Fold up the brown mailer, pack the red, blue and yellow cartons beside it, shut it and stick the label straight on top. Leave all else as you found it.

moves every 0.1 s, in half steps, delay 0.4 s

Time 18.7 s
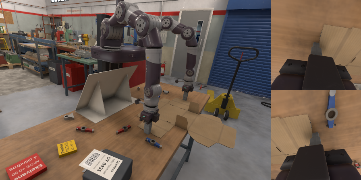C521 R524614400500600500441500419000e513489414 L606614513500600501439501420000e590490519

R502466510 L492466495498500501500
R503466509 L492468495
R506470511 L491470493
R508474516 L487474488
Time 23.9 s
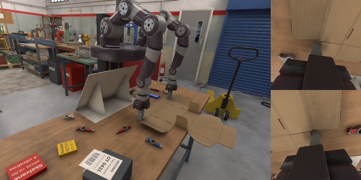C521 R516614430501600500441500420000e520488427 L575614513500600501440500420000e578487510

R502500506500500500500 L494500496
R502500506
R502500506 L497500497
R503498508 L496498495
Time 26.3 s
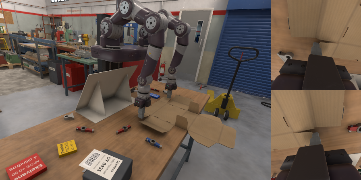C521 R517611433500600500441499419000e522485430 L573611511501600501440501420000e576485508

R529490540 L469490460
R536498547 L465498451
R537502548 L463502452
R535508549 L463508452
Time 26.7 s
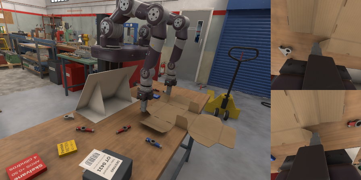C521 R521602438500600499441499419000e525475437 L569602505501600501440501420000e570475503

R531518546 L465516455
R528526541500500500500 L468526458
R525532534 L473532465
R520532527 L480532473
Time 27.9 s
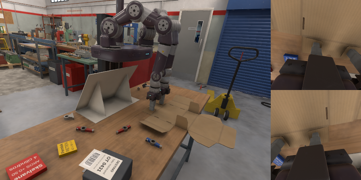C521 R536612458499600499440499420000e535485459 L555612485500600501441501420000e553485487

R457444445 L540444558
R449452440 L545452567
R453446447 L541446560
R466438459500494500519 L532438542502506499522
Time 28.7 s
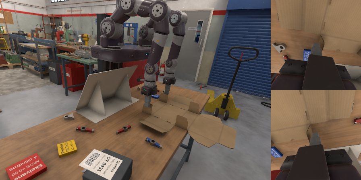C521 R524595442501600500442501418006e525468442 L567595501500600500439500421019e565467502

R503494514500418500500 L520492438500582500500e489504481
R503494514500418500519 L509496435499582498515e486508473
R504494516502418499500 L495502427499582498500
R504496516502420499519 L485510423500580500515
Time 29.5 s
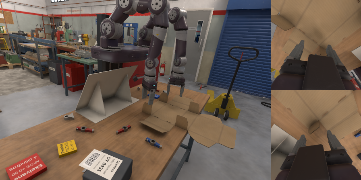C521 R526591447500600500553500415094e525464447 L572592474500600501403500526094e559469491

R499498503500490500500 L497500492497510499500
R501498502
hold
hold
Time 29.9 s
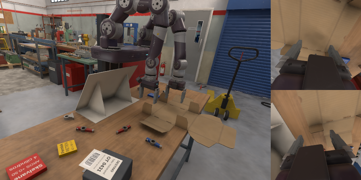C521 R526590448500600500579500438094e526463449 L569594464500600501418499557094e556472487

hold
R502538499 L494532496500500500500
R503578497500498500500 L490568489
R503594497 L489582487500502500500
R501584497 L489574487
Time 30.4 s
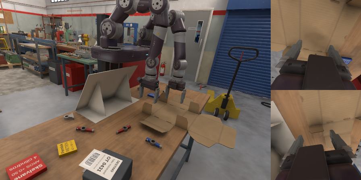C521 R526590449500600500580500440094e526463449 L569594463500600500419500559094e556472486

R496550501 L492548495
R495516504 L496520501
L499508503
R499498503 L499510503
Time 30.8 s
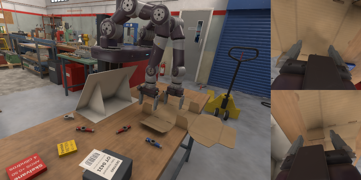C521 R527607448499600500581501441094e531482447 L568608461500600501420500560094e555488482

R503494497 L500510500
R507490491 L500512500
R509476490
R513462489
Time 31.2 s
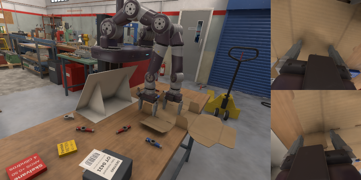C521 R527611448500600500581500441094e531484447 L567614461500600500420500560094e555491482

R519458487
R522462486
R529464481
R534468475
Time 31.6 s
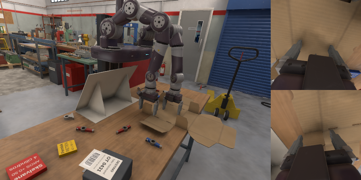C521 R528608447500600500581500441094e530481446 L567614461500600501420499560094e556491482

R488508509 L500500500500500500500
R479522518
R490508508500500500500
R498498501
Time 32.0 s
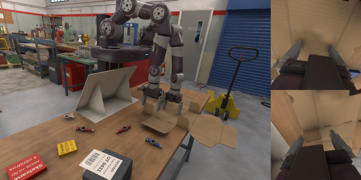C521 R533599443499600500581501441094e528471445 L567614460500600500420500560094e556491482

hold
R496504501 L498498501
R494518502499496498500 L498492501
R492530501499492498500 L502490499
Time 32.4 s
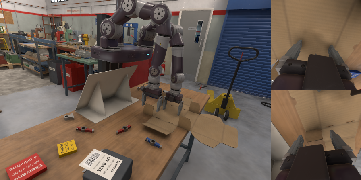C521 R531601444499600500581501441094e529474446 L567614460500600501420499560094e556491482

R489534500500492500500 L506494494500494500500
R489530500499492498500 L507500491498490501500
R492516503 L504504494
L500506500
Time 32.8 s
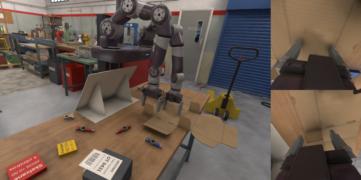C521 R531604444500600500582500442094e529478445 L567613460500600501420499560094e556490482

R499498503498500501500 L499506503
R502496499 L498508501
R506494494 L498510501
R509492490 L498514501
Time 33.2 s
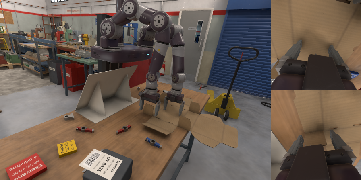C521 R529609444500600500584500446094e530482444 L569613458499600500417499556094e556491482

R510486492
R507482495
R507482495
R509484495
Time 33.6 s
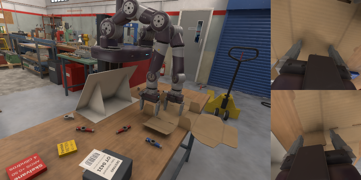C521 R530608443500600499584500446094e530481444 L569614458499600500417499556094e556492482

R510484492
R512484491
R514482491
R514484493 L499514503
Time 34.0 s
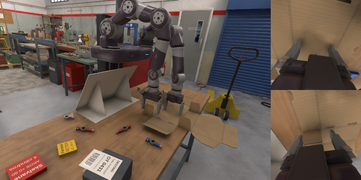C521 R531605442500600500584500446094e529478444 L569614458499600500417499556094e556492482

R514486491 L499514503500500500500
R514486491
R511492494
hold
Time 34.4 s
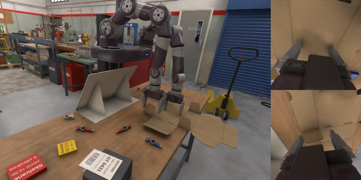C521 R533602441500600500584500446094e529474443 L569614458500600500417499556094e556492482

hold
L497516503
R508500497
R514498491499498498500 L497518503
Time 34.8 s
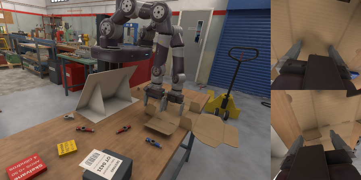C521 R534599440499600500584501446094e529473443 L569614458500600500417499556094e556492482

R520494484499496498500 L498520505
R526490482
R528488484
R530490483
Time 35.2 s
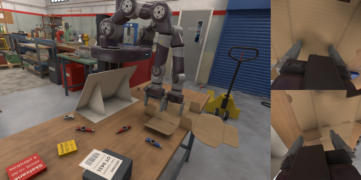C521 R535599439499600500585501447094e529473442 L569614458500600500417499556094e556493482

R532492482
R535492479
R535496479
R537500478
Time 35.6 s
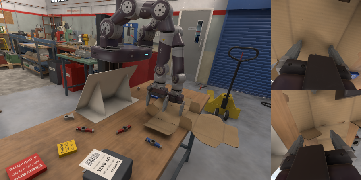C521 R538597437498600501585502448094e530471441 L569614458500600500417499556094e556493482

R537502478
R537506478
R537510478498500494496
R528512484
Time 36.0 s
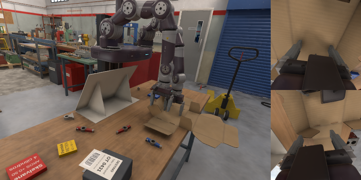C521 R545594433498600501585502448094e531470440 L569614458500600500417499556094e556493482

R517512489497500497486
R509512495
R506512498499500498474
R500512500
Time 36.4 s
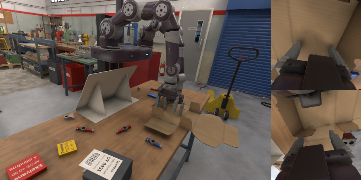C521 R551595429499600501585501448090e532471439 L569614458500600500417499556094e556493482

L498514505
L498478505
L496436506
R496504501 L496406501
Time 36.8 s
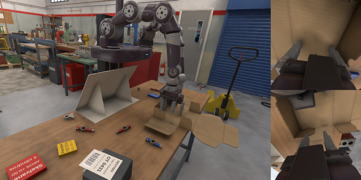C521 R553597428500600500585501448050e532474439 L569614458500600500417499556094e556493482

L489404506
L469430520
L451460530
L450504533
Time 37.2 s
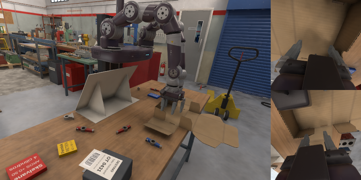C521 R553597428499600501585501448050e532474439 L569605458500600500417500556094e556486482

L461538527
L483560512
L506566498
L517564489
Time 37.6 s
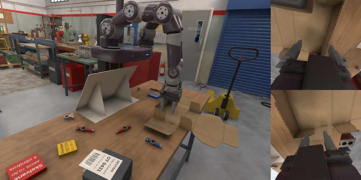C521 R553597428500600500585500448050e532474439 L562593463500600500417500556094e551470485

R497504503 L517556489
L511536494
L504518499
L500508500
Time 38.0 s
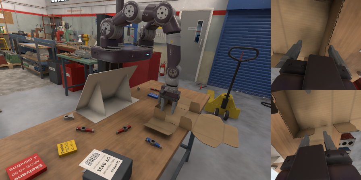C521 R553597428500600500585500448050e532474439 L560608464499600501417499556094e552484482

R501500502499500498509 L498508501
R518484496 L498510501
R537470485500500500517 L500512500
R563474469
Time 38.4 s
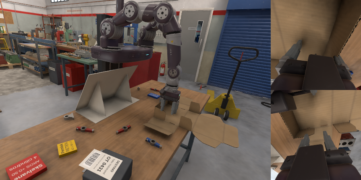C521 R553597428500600500585500448050e532474439 L562613463499600500417499556094e553489482

R578490457500500500518
R577498455
R566498459
R546498473 L499510503
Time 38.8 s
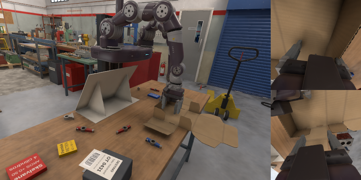C521 R561592424500600500585500448076e533473438 L562614463501600499417501556094e552490481

R525498487
R511500494
hold
hold
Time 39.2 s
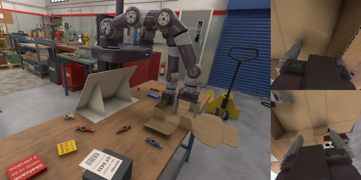C521 R574592416500600500585500448094e535480436 L562614463501600499417502556094e552490481

hold
hold
hold
hold
hold
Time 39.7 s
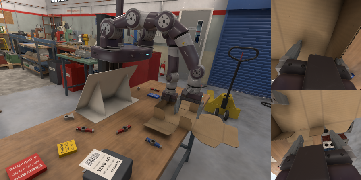C521 R576592415500600500585500448094e535482436 L562614463501600499417502556094e552490481

R501500502
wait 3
R497532497500502500500
R494564494 L499512503
R493576492 L499514503
R492570495 L499516503
R489538500
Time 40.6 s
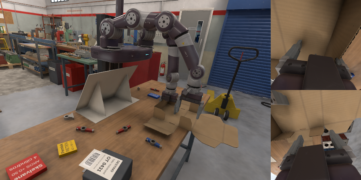C521 R576595415500600500585500448094e535485436 L562614463501600499417502556094e552490481

R486504503
R487486505
R491480505
R491480505
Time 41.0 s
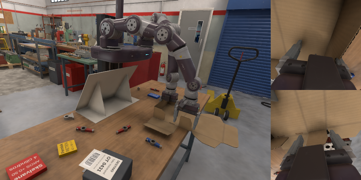C521 R574608414500600500585500447094e535497435 L562614463502600499417502556094e552490481

R489486506
R488486507501502502500
R486486509
R485486512
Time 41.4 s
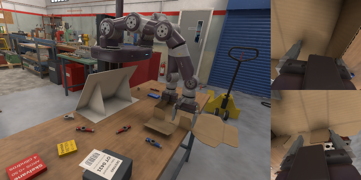C521 R572605415501600500585499447094e535493434 L562614463502600499417502556094e552490481

R481486513
R477486513
R476488515
R472490516
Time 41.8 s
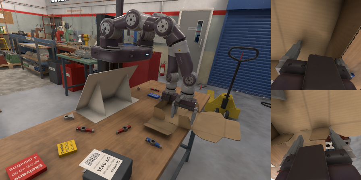C521 R570601416502600499584498446094e535487435 L562614463502600499417502556094e552490481

R471492519
R467492520
R463494522
R460496525
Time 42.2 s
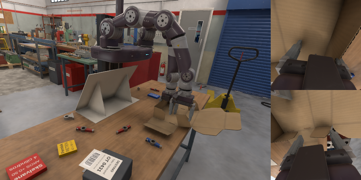C521 R567597418502600499584497446094e534482435 L562614463502600499417502556094e552490481

R454500527
R453506528
R454510527
R467512520
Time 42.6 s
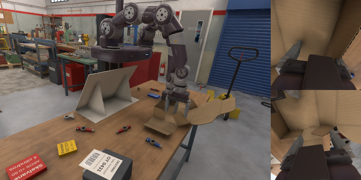C521 R561594422503600499584497446094e532475437 L562614463502600499417502556094e552490481

R481512511502500506492
R489512506
R495512504502500506480
R498512501
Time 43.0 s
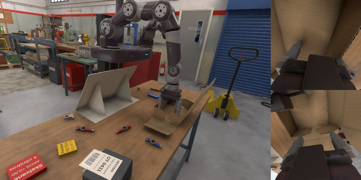C521 R553595427502600499584498446094e531472438 L562614463502600499417502556094e552490481

R500512500501500502487 L497510503
L489476504
R502510499501498502492 L481436507
R498512501 L485408505
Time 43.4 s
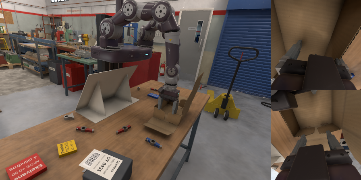C521 R551596428501600499584499446072e531473438 L562614463502600499417502556094e552490481

R496512501501500502500 L495404510501498502492
L513422525503484501500
L530446542505466502485
L547470560505448502500
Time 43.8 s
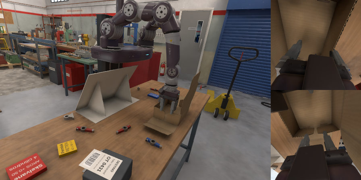C521 R552596427501600499585499447050e531473438 L560605463500600500417501556094e551484482

L559486575505434502485
L563492579506428500500
L563494579508428499485
L563496579508428499500
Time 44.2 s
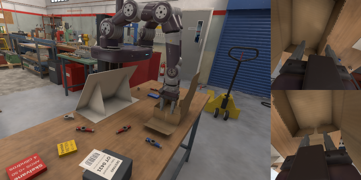C521 R552596427500600500585499447050e531473438 L564590470500600501409499541071e552468487

L563500579506428500486
L563506575504436505500
L564512572502442510487
L564516571500446513500
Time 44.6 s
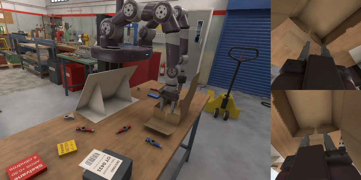C521 R552596427500600500585499447050e531473438 L577589487497600504401498489041e564465497

L563518569501446515486
L559518564501450515500
L551514554502458512500
L535510538503470508500
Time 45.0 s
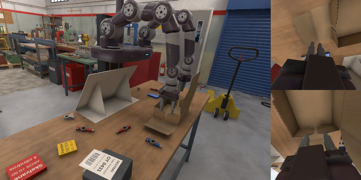C521 R552596427500600499585499447050e531473438 L593591504488599503420492441014e580469513

L518506521503484503500
R498512501 L505502509503494501500
hold
L499498498
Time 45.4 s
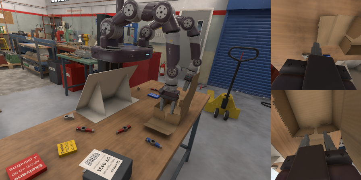C521 R552596427500600499585499447050e531473438 L603595515479598498441486420000e588474523

L499498498
hold
hold
hold
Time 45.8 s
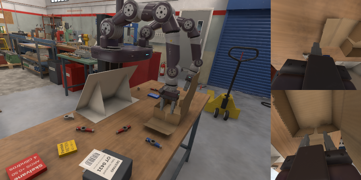C521 R552596427500600499585500447050e531473438 L604595517477597498445486417000e590476526

hold
L499500498
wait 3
L495530493494498502500
R498510501 L491562488488498507500
L491574488486500509500
L489564487486500507500
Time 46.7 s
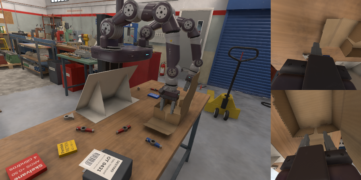C521 R552596427500600499585500447050e531473438 L604595516478597498445486418000e590476526

L484522480484500508500
L480478475481500511500
L477458470477500513500
L473460465478500514512
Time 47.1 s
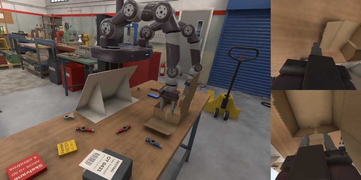C521 R552596427500600499585500447050e531473438 L603606515473596492447478418000e592487527

L473476461481500513500
L473492461484500510516
L473490461484500510500
L471480460483502512516
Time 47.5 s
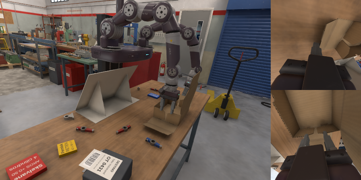C521 R552596428500600499585500447050e531473438 L600605510466591479449463422000e593489529

L471478460484502510500
L470484458490500508516
L462490454501504508500
L456494454508510510509
